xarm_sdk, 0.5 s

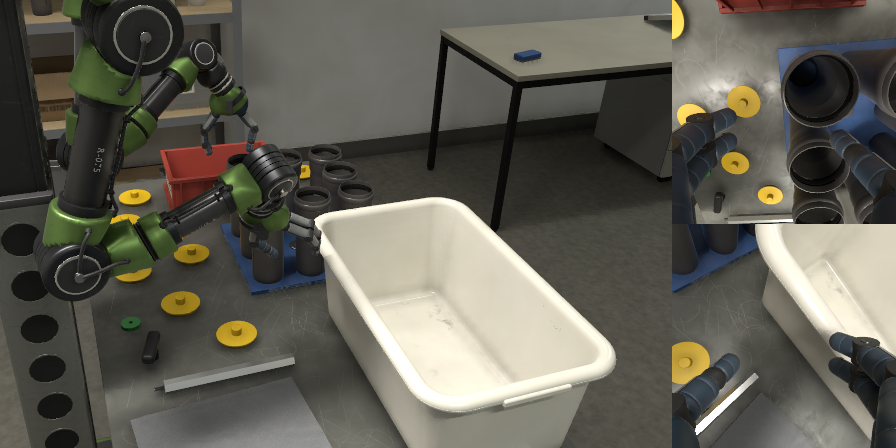R 355 -116 257, 55 18 -82, 74 -55 38, 75, tips 0 -46 146, 12 46 147, -12 46 147. L 343 347 270, -2 -1 -100, 98 -18 -2, 79, tips 0 48 145, 12 -48 147, -12 -48 147. Base. Camera -37 -1298 1038, 32 80 -50, 93 -35 4
right.set_servo_cartesian([354.6, -116.4, 257.2, 155.1, -25.7, 64.9])
right.set_gripper_position(508)
right.move_thumb(0.0, -46.5, 145.5)
right.move_index(11.5, 46.1, 146.9)
right.move_middle(-11.5, 45.8, 146.8)
left.set_servo_cartesian([342.9, 347.4, 270.0, -178.7, 0.6, 79.6])
left.set_gripper_position(534)
left.move_thumb(0.0, 48.4, 145.5)
left.move_index(11.5, -47.8, 146.8)
left.move_middle(-11.5, -48.0, 146.9)
base.move(0.0, 0.0, 0.0)

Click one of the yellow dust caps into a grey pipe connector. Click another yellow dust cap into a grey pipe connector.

right.set_servo_cartesian([285.0, -61.9, 142.6, 173.2, -9.8, 56.6])
right.set_gripper_position(540)
right.move_thumb(0.0, -49.4, 145.4)
right.move_index(11.5, 48.2, 146.7)
right.move_middle(-11.5, 47.8, 146.6)
left.set_servo_cartesian([252.3, 449.7, 225.6, -179.8, 0.0, 102.2])
left.set_gripper_position(543)
left.move_thumb(0.0, 49.5, 145.4)
left.move_index(11.5, -47.7, 146.9)
left.move_middle(-11.5, -47.5, 146.9)
base.move(-0.2, 0.0, 0.0)
